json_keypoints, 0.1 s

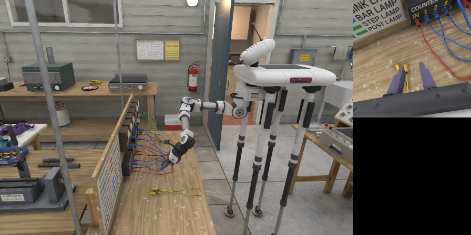R 782 309 145, 63 -10 -77, -18 -98 -2, 32. Base. Camera 806 1383 889, -9 -92 -37, -100 9 1
{"arm": {"points": [706.1, 321.3, 237.3, 786.5, 335.1, 145.5, 776.9, 283.6, 144.3]}, "base": [0.0, 0.0, 0.000]}

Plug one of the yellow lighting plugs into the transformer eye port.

{"arm": {"points": [706.9, 353.2, 190.3, 787.7, 362.4, 98.3, 775.0, 311.6, 96.9]}}
